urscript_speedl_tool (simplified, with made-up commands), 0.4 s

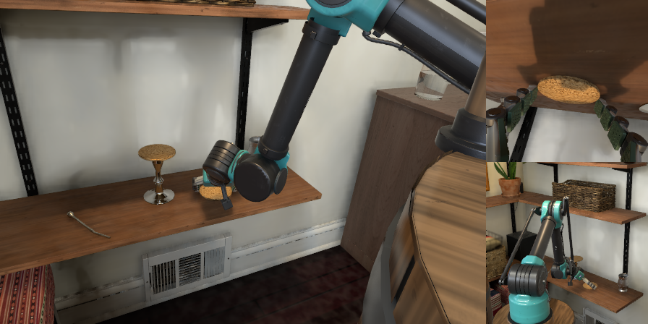R -44 534 886, -9 70 71, -99 0 -13, 97. Camera 549, 3 45 89, 100 -7 0

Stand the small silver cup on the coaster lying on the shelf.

speedl(in_tool([0.000, 0.000, 0.000, 0.00, 0.00, 0.00]), a=5)
rq_move(11)
